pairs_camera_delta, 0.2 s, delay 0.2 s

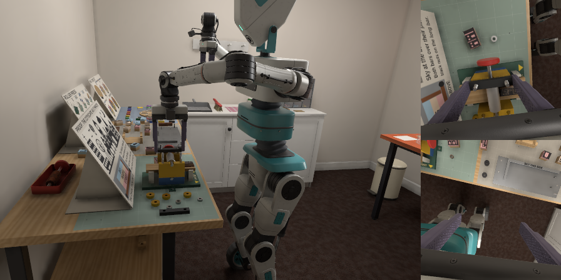R -20 -307 1366, -5 95 31, -29 -31 91, 128. L -157 31 1076, -5 95 31, 97 -3 22, 91. Base. Camera 1327, 5 -95 -31

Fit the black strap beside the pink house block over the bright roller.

L: position x=+0 y=+6 z=+2 rotation rx=+0.0 ry=-0.1 rz=+0.0 grip=-10 | base forward=+0 left=+0 turn_left=+0.0
